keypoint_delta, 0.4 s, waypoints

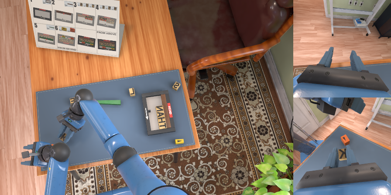R -359 1398 285, -48 63 -61, -81 -4 59, 27. L -498 1360 198, -79 62 4, 4 0 100, 54. Base. Camera 2211, 0 95 32, 100 0 0

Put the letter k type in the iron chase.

R518460526507550562508527536 L500500500 B500500500
